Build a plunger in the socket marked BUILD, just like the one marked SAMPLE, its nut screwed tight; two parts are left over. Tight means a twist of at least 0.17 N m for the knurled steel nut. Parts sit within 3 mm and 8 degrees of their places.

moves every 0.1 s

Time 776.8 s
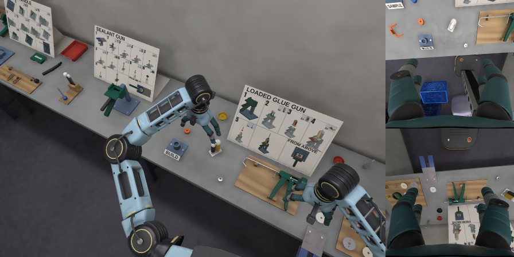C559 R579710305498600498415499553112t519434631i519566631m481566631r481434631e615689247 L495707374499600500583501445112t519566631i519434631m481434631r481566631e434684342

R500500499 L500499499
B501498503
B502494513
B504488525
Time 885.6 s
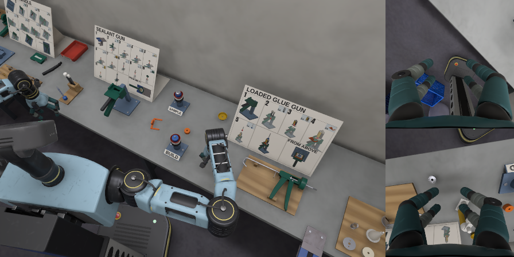C559 R510769367497600498415499552038t519473631i519527631m481527631r481474631e509696293 L319747425500600498598501520059t519537631i519462631m481463631r481537631e268688367

R522538483500456499500
R513536489500459499500
R506529493500467499500
R502521496500476500500e502503504
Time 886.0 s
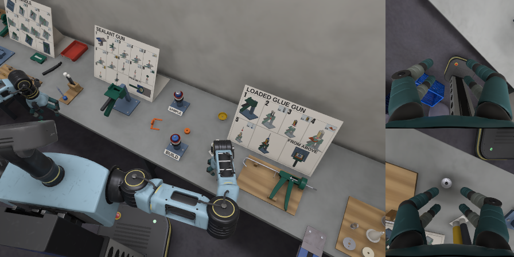C559 R516781363499600497400499508038t519473631i519527631m481527631r481474631e509695293 L319747425499600498598501520059t519537631i519462631m481463631r481537631e268688367

R501511498500486500500e501503501
R500504499
hold
R499500499
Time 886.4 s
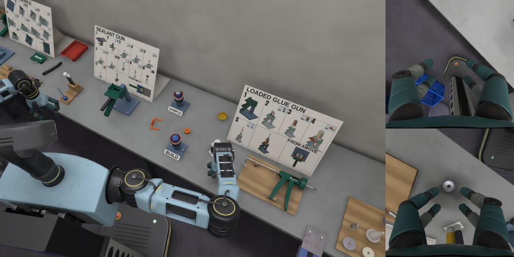C559 R516784362499600497400499496038t519473631i519527631m481527631r481474631e510696294 L319747425499600498598501520059t519537631i519462631m481463631r481537631e268688367

hold
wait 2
R501503499
R501507498
R501511498501500499500
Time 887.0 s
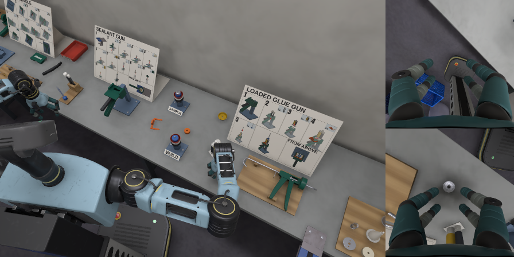C559 R516785362499600497400499496038t519473631i519527631m481527631r481474631e510696294 L319747425499600498598501520059t519537631i519462631m481463631r481537631e268688367

R501513498
R501511498
R500508499
R500505499
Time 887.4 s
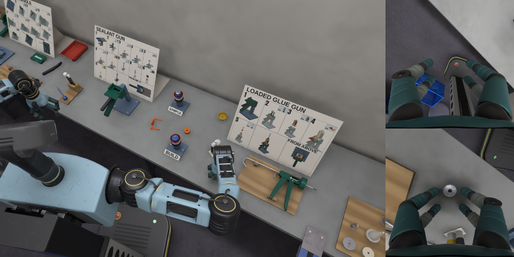C559 R517789362500600498400500496038t519473631i519527631m481527631r481474631e510697295 L319747425499600498598501520059t519537631i519462631m481463631r481537631e268688367

hold
hold
Rt500505500i500494500m500495500r500505500
Rt500511500i500488500m500489500r500511500
